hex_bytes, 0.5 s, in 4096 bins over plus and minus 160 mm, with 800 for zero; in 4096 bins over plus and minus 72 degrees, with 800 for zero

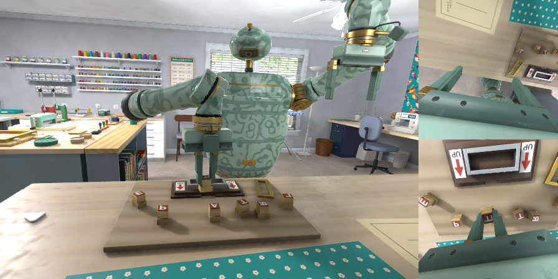R -2 206 487, 0 100 -1, 96 0 28, 21. L 372 -1 576, 0 100 1, -99 0 -11, 110. Base. Camera 301, 1 22 98, 100 -3 0

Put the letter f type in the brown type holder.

B207B38007FC7F7E4AFFB800800800800800800000800800800
